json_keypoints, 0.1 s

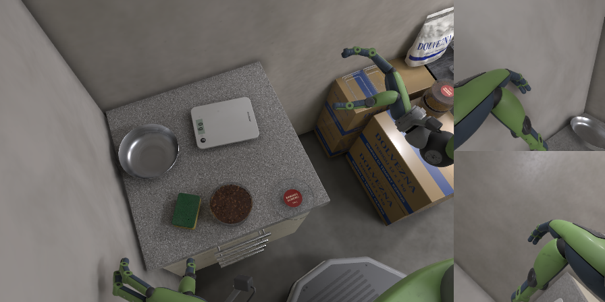R 618 -124 345, 75 66 -2, 65 -72 25, 110, tips 15 -22 143, 23 104 144, 6 104 144. L 510 415 311, 71 1 -70, -41 -80 -43, 111, tips 15 22 143, 23 -104 144, 6 -104 144. Camera 366 323 1000, 36 -19 -91, -55 -83 -4
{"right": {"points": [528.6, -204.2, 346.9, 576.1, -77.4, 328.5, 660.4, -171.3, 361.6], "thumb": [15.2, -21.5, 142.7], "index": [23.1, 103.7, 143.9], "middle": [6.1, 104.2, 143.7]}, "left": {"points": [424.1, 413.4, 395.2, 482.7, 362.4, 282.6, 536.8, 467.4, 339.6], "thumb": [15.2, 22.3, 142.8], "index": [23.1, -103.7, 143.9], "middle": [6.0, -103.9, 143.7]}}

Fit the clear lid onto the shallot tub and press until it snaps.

{"right": {"points": [525.3, -200.8, 331.0, 574.2, -80.6, 306.5, 649.4, -155.9, 334.8], "thumb": [15.2, -9.5, 143.7], "index": [23.1, 91.7, 143.9], "middle": [6.1, 92.2, 143.7]}, "left": {"points": [434.9, 394.4, 384.8, 487.7, 343.7, 274.1, 546.2, 428.6, 321.3], "thumb": [15.2, 14.3, 145.8], "index": [23.1, -91.7, 143.9], "middle": [6.0, -91.9, 143.7]}}
